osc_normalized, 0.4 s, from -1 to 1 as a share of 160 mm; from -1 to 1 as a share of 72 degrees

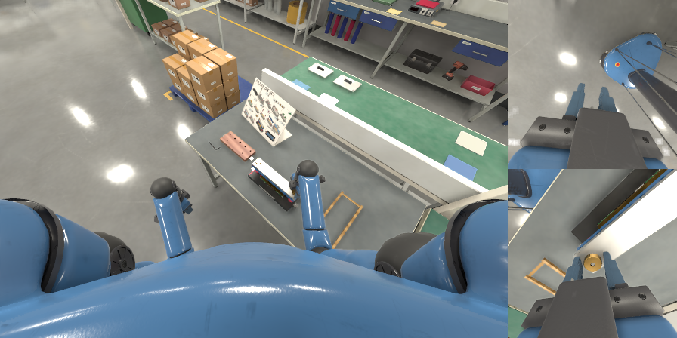R 419 -206 142, 0 0 -100, 97 25 0, 41. L 324 304 179, 0 0 -100, -60 -80 0, 30. Base. Head 0 60. Camera 97 0 928, 50 0 -87, 0 -100 0

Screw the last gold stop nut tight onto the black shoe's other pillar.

[0.001, 0.000, 0.001, 0.007, 0.000, 0.661, 0.13, 0.000, 0.000, 0.000, 0.000, 0.000, 0.000, 0.37, 0.000, 0.000, 0.000, 0.000, 0.000]
